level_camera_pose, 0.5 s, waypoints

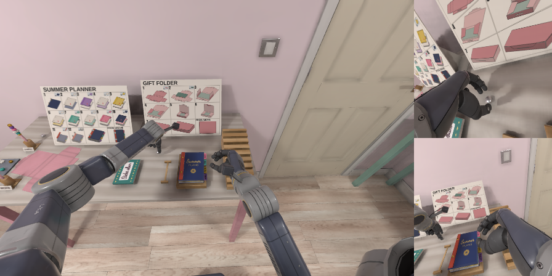R 28 487 370, -66 61 44, 41 -20 89, 13, tips 15 33 124, 24 61 126, 6 61 125, -10 40 66, -21 39 60. L -248 632 565, 0 100 0, 53 0 -85, 32, tips 15 -23 124, 24 -71 125, 6 -70 125, -10 -40 66, -21 -40 59. Base. Camera 665, 0 70 71, 100 0 0
R507622342434561544541480589013t500500500i500500500m500500500r500500500l500500500 L438658391500600500553500415032t500500500i500500500m500500500r500500500l500500500 B500500500

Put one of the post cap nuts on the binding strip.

R507622342434561544541480589014t500499500r500500499 L438662391500600500552500415032
